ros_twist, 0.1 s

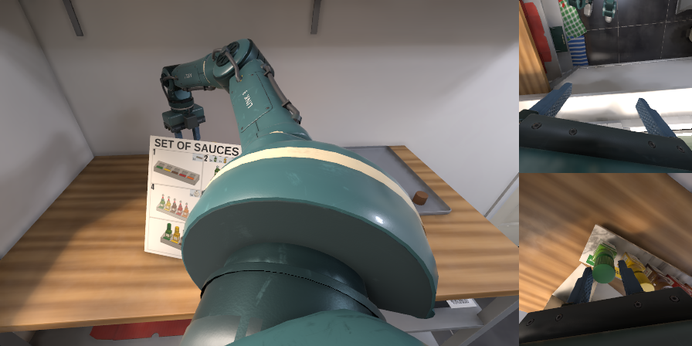R 427 -671 1019, 1 0 -100, -52 -86 0, 44. L 459 189 1254, 0 0 -100, 0 100 0, 110. Base. Head -76 36. Camera 51 -85 1398, 20 -78 -59, -97 -25 0

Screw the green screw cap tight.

right_twist: {linear: {x: -0.002, y: -0.001, z: -0.007}, angular: {x: -0.07, y: 0.02, z: 2.01}}
right_gripper: {position: 0.044}
left_twist: {linear: {x: 0.000, y: 0.000, z: 0.000}, angular: {x: 0.00, y: 0.00, z: 0.00}}
left_gripper: {position: 0.110}
cmd_vel: {linear: {x: 0.000, y: 0.000}, angular: {z: 0.00}}
head: {pan: 0.00, tilt: 0.00}
